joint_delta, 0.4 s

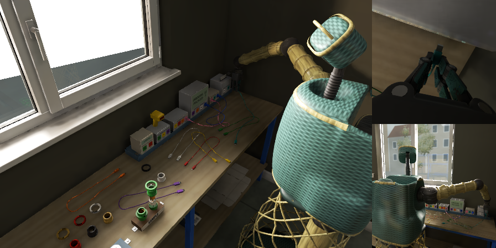R joints 107 46 23 56 -43 -57 -15, 835 -699 86, -1 0 -100, 4 -100 0, 15. Torso joints 788. Camera -109 1064 1162, 52 -62 -59, -77 -64 1

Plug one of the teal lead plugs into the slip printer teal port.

R488484508477511490498485
